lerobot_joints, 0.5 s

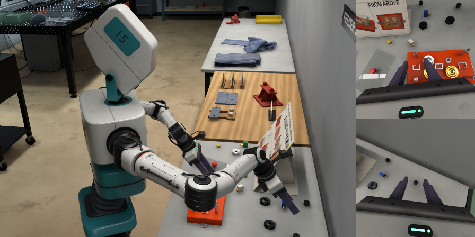R joints 86 65 -92 102 -121 63 57, 592 -379 157, 56 -11 -82, -21 -98 0, 54. L joints 61 25 -85 121 -148 85 69, 439 -6 85, 51 -23 -83, -40 -92 0, 54. Torso joints 404. Base. Camera -121 -1372 1059, 26 87 -43, 95 -31 -3
{"right_j1.pos": 86.2, "right_j2.pos": 65.0, "right_j3.pos": -92.3, "right_j4.pos": 101.9, "right_j5.pos": -121.2, "right_j6.pos": 63.4, "right_j7.pos": 57.3, "right_grip.pos": 42, "left_j1.pos": 61.4, "left_j2.pos": 24.5, "left_j3.pos": -84.7, "left_j4.pos": 120.7, "left_j5.pos": -147.8, "left_j6.pos": 84.5, "left_j7.pos": 69.3, "left_grip.pos": 42, "t1.pos": 404.5, "forward.pos": 0.0, "left.pos": 0.0, "turn_left.pos": 0.0}

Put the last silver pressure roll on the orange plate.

{"right_j1.pos": 86.2, "right_j2.pos": 64.9, "right_j3.pos": -92.3, "right_j4.pos": 102.0, "right_j5.pos": -121.2, "right_j6.pos": 63.5, "right_j7.pos": 57.3, "right_grip.pos": 42, "left_j1.pos": 61.1, "left_j2.pos": 38.6, "left_j3.pos": -81.3, "left_j4.pos": 118.9, "left_j5.pos": -145.0, "left_j6.pos": 77.8, "left_j7.pos": 67.2, "left_grip.pos": 42, "t1.pos": 404.5, "forward.pos": 0.0, "left.pos": 0.0, "turn_left.pos": 0.0}
